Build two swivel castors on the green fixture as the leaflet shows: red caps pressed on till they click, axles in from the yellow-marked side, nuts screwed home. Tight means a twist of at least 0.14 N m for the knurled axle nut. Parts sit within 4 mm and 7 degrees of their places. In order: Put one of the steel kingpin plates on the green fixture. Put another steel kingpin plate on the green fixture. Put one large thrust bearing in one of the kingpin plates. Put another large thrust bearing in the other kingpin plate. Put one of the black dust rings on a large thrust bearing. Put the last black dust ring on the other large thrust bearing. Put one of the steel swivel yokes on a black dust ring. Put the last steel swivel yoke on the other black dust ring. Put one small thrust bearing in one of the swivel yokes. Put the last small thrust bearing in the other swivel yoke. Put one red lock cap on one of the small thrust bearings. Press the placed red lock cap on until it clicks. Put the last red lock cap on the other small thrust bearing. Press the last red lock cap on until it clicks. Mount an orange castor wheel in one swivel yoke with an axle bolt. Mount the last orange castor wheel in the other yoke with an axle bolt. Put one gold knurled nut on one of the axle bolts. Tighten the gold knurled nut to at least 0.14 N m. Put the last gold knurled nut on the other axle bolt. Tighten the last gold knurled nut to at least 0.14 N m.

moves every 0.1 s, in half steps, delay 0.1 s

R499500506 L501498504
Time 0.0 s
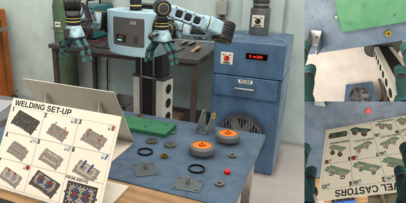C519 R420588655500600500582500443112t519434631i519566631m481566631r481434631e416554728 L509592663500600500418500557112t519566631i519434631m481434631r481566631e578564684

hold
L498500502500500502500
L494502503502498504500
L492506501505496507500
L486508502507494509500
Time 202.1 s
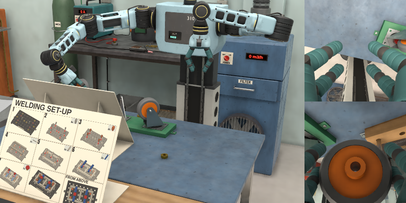C519 R414637693546582535439500579074t518455631i519545631m481555630r481446630e422566738 L545592631500600500402500518032t519524631i519476631m481476631r481524631e620553630

B500489489
B501489489
B501489490
B500490490
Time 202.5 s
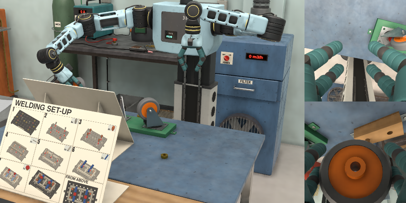C519 R410637699547582534441500581074t518455631i519545631m481555630r481446630e418566745 L539591633500600500402500521032t519524631i519476631m481476631r481524631e613553630

B500490490
B500490490
B500491491
B500492492
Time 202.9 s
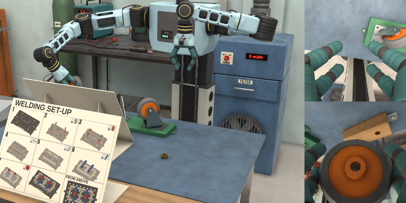C519 R404637706548582532444500583074t518455631i519545631m481555630r481446630e415566751 L531591636500600500403500524032t519524631i519476631m481476631r481524631e605553630

B500493493
B500493494
B501494494
B501495495
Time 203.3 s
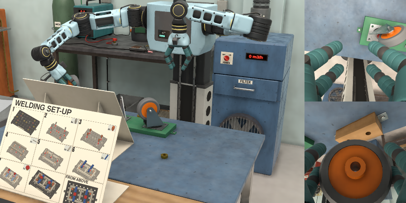C519 R400637710549582531446500584074t518455631i519545631m481555630r481446630e412566755 L526591638500600500403500526032t519524631i519476631m481476631r481524631e600553630

B500497497
B500498498
hold
hold
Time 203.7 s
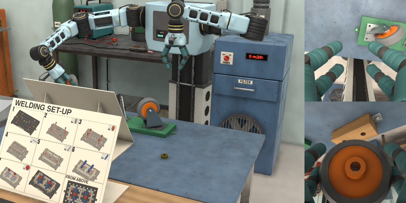C519 R399637713549582530447500585074t518455631i519545631m481555630r481446630e411566757 L523591639500600500404500527032t519524631i519476631m481476631r481524631e598553630

B500499499
B500497498
B500496496
B500496495
